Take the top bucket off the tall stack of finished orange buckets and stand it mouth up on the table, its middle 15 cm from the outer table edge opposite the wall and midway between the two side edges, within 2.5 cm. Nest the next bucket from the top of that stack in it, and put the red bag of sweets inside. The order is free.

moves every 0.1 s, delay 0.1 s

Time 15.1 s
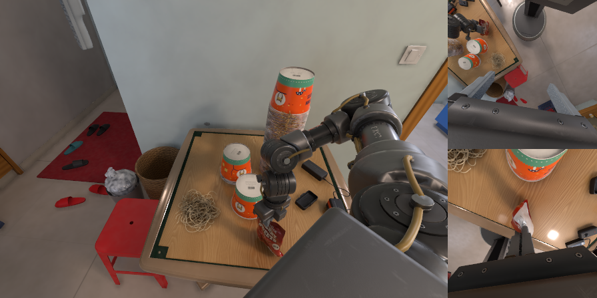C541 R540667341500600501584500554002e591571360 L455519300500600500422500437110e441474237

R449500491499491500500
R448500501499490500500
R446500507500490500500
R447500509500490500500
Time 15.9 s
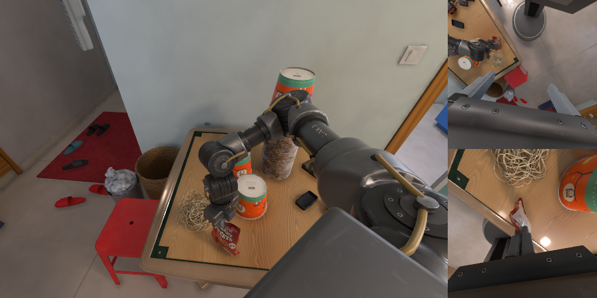C541 R502668341501600500568500573002e549576369 L455519300500600500422500437110e442474236

R494518501
R500514500
hold
hold
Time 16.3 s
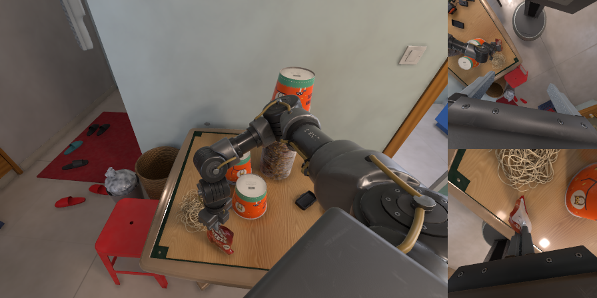C541 R497675342500600500566500575002e544579368 L455519300500600500422500437110e442474236

hold
hold
hold
R501501500
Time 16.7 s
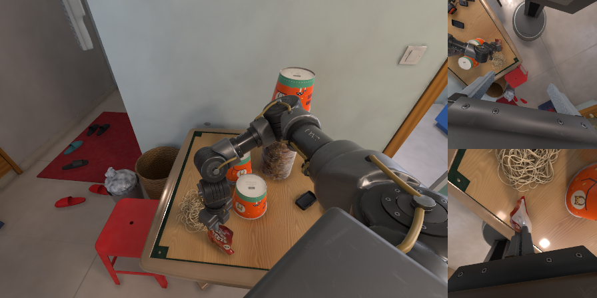C541 R497675342500600500566500575002e545579368 L455519300500600500422500437110e442474237

R500502500
hold
hold
hold
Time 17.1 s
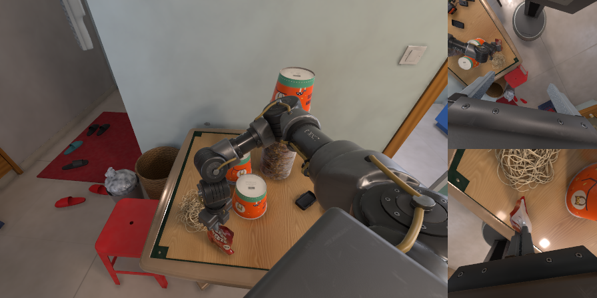C541 R497675342500600500566500575002e544580368 L455519300500600500422500437110e442474236

hold
hold
hold
hold
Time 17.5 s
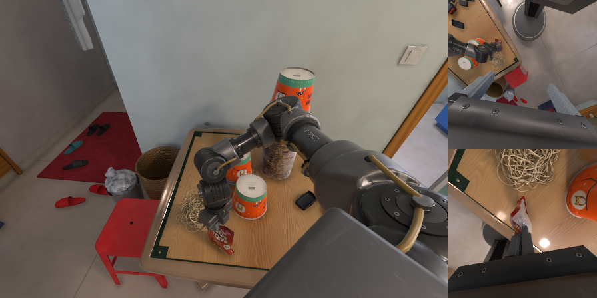C541 R497675342500600500566500575002e544580368 L455519300500600500422500437110e442474237

hold
hold
hold
hold
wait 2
